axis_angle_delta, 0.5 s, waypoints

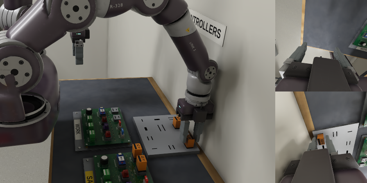R 522 -124 48, -1 0 -100, -100 8 1, 32. L 245 357 147, 0 0 -100, 0 -100 0, 94. Base. Camera 126 -764 540, 29 85 -43, 95 -29 7

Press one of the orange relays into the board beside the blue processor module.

right position: 0.0 0.0 -0.8; rotation: -0.62 -0.28 0.73 0.7; gripper: 0.0
left position: -0.1 0.1 -0.1; rotation: -0.59 -0.78 0.20 0.2
base: 0.0 0.0 0.0
